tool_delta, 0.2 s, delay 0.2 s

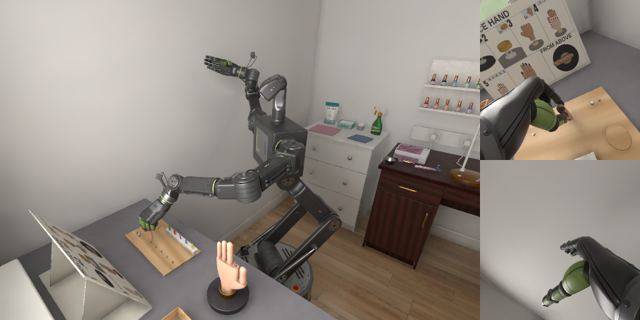R -134 117 1458, -74 -27 -61, -60 -13 79, 96, tips 15 -12 123, 21 106 124, 4 106 125, -13 107 122, -28 104 102. L -360 701 871, -23 97 13, 67 6 74, 5, tips 15 -32 124, 16 -59 125, 7 -44 65, -10 -41 58, -21 -40 53. Base. Camera 789, 0 42 91, 100 -1 0

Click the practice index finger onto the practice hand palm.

R500500500 L453513450501500498495t501492498i501508498m500499498r500499498l500499499 B500500500
